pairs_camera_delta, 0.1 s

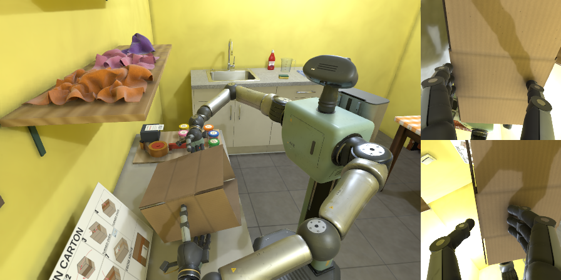R -71 63 975, -1 63 -78, 35 73 59, 60, tips 0 -40 145, 23 38 146, 0 38 147, -23 40 147. L -54 274 760, 1 -52 86, -36 -80 -48, 126, tips 0 77 144, 23 -75 146, 0 -75 146, -23 -75 146. Base. Camera 786, -1 -87 -50

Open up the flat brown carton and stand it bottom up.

R: position x=-13 y=+2 z=+0 rotation rx=+0.4 ry=+8.0 rz=-8.6 grip=-1 thumb thumb_x=+0 thumb_y=+0 thumb_z=+0 index index_x=+0 index_y=+0 index_z=+0 middle middle_x=+0 middle_y=+0 middle_z=+0 ring ring_x=+0 ring_y=-6 ring_z=+0 | L: position x=+1 y=-6 z=+0 rotation rx=-0.7 ry=+6.2 rz=-9.6 grip=-10 thumb thumb_x=+0 thumb_y=-11 thumb_z=+4 index index_x=+0 index_y=+4 index_z=+1 middle middle_x=+0 middle_y=+5 middle_z=+2 ring ring_x=+0 ring_y=+5 ring_z=+2 | base forward=+0 left=+0 turn_left=+0.0
